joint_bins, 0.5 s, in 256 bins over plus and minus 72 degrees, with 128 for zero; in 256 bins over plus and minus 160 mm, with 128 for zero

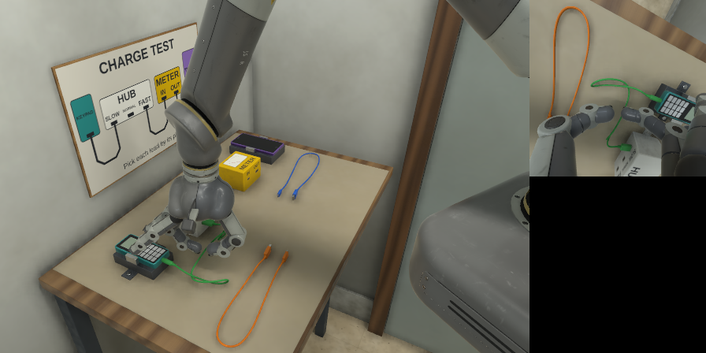R joints -42 44 -10 110 11 29 -40, 489 299 59, 3 5 -100, 63 78 6, 10, tips 0 -17 158, 30 124 158, 0 15 160, -30 122 160. Torso joints 849. Base. Camera -57 481 591, 73 -42 -54, -51 -86 0

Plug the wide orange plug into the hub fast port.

106 128 103 137 158 125 197 17 128 128 128 128 128 128 128 128 128 128 128 128 128 128 128 128
